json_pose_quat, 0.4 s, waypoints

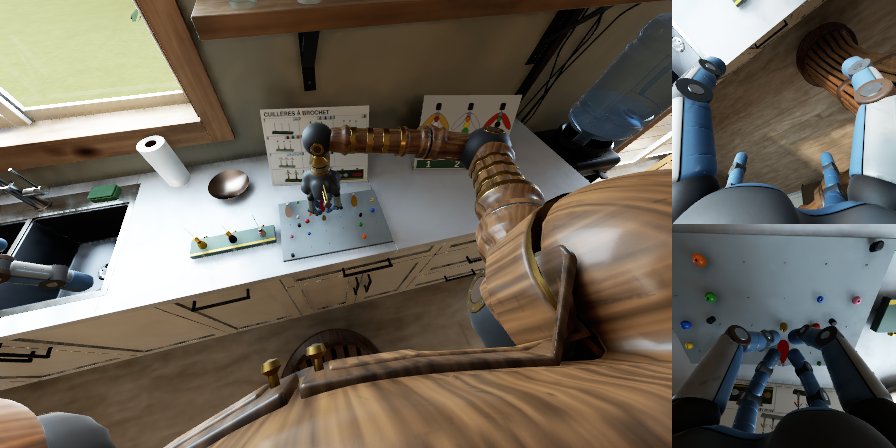R 589 -126 97, 0 0 -100, 76 64 0, 23, tips 0 -21 179, 22 0 179, 0 21 179, -21 0 179. L 265 360 484, 0 0 -100, 15 -99 0, 195, tips 0 110 179, 110 0 179, 0 -110 179, -110 0 179. Base. Camera 102 -19 749, 52 -17 -84, -30 -95 0
{"right": {"position": [0.589, -0.126, 0.097], "rotation": [0.001, 0.422, 0.907, 0.000], "gripper": 0.023, "thumb": [0.000, -0.021, 0.179], "index": [0.022, 0.000, 0.179], "middle": [0.000, 0.021, 0.179], "ring": [-0.021, 0.000, 0.179]}, "left": {"position": [0.265, 0.360, 0.484], "rotation": [0.000, 0.997, 0.073, -0.001], "gripper": 0.195, "thumb": [0.000, 0.110, 0.179], "index": [0.110, 0.000, 0.179], "middle": [0.000, -0.110, 0.179], "ring": [-0.110, 0.000, 0.179]}, "base": [0.000, 0.000, 0.000]}

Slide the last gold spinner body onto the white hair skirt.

{"right": {"position": [0.589, -0.127, 0.029], "index": [0.021, 0.000, 0.178], "ring": [-0.022, 0.000, 0.179]}}
